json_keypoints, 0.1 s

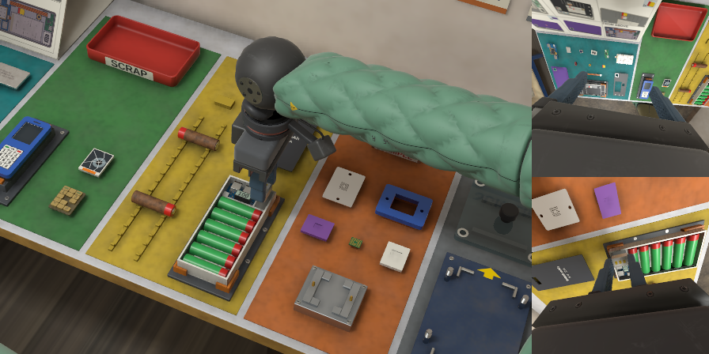R 649 82 60, -1 0 -100, -99 -13 1, 26. L 677 605 302, 0 0 -100, 0 -100 0, 110. Camera 6 -255 932, 57 30 -76, 51 -86 5
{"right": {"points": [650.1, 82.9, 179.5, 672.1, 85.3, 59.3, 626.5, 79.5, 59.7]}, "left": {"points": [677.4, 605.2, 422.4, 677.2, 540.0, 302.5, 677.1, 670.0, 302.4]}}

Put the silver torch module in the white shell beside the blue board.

{"right": {"points": [650.1, 83.2, 176.2, 667.2, 85.1, 56.0, 631.5, 80.5, 56.3]}, "left": {"points": [677.0, 605.0, 422.9, 676.7, 539.8, 303.0, 676.7, 669.8, 302.8]}}
